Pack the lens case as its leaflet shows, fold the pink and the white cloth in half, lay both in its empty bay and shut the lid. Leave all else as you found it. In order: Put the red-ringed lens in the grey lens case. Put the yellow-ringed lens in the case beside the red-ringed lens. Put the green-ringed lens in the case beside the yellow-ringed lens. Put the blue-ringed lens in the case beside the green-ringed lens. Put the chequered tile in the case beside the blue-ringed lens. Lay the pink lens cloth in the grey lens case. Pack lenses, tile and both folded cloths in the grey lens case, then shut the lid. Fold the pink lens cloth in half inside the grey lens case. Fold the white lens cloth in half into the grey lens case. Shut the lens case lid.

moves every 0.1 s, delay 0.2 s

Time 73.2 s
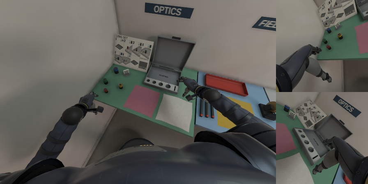C557 R577635350491594533475466591096t515488623i521606624m504606625r487607622l472604602e628587243 L431635315497599517516517403096t515512623i521394624m504394625r487393622l472395602e397616216 E491557

B502500421
B503500426
B503500431
B502500437
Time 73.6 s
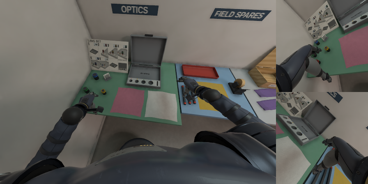C557 R577635350491594533475466591096t515488623i521606624m504606625r487607622l472604602e627587243 L431635315497599517516517403096t515512623i521394624m504394625r487393622l472395602e397616216 E491557

R499500501 L499500500 B502500444
B502500453
B501500462
L499500500 B501500471
